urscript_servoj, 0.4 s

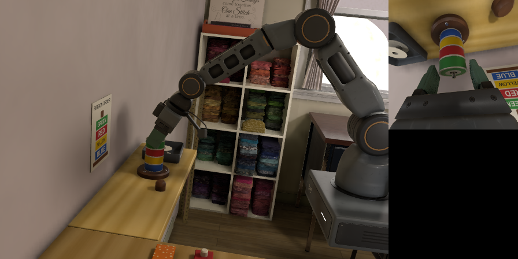R joints 3 33 94 -1 25 2, 637 -30 109, 47 -3 -88, 6 100 0, 65. Torso joints 503. Camera 478 1049 457, 5 -96 -28, -99 -8 9
servoj([0.0483, 0.5742, 1.6493, -0.0252, 0.4282, 0.0341])
rq_move(80)
set_torso([0.503])

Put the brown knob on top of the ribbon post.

servoj([0.0088, 0.5288, 1.5739, -0.0458, 0.6371, -0.0704])
rq_move(126)
